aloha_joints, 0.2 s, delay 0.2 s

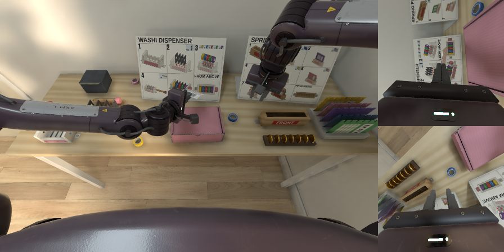R joints 125 39 -130 99 -68 12 -6, 546 -255 212, 18 -10 -98, 48 88 0, 26. L joints 87 42 -116 119 10 -50 1, 558 3 203, 84 -41 -36, -33 15 -93, 0. Torso joints 739. Base. Head 0 56. Camera 127 0 638, 56 0 -83, 0 -100 0
[1.515, 0.732, -2.030, 2.074, 0.169, -0.872, 0.025, 0.00, 2.187, 0.685, -2.273, 1.732, -1.190, 0.201, -0.110, 0.24, 0.739, 0.000, 0.000, 0.000, -0.001, 0.977]

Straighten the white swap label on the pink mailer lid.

[1.485, 0.551, -1.984, 1.925, 0.135, -0.865, 0.060, 0.00, 2.185, 0.686, -2.273, 1.734, -1.188, 0.198, -0.108, 0.24, 0.741, 0.000, 0.000, 0.000, 0.001, 0.977]
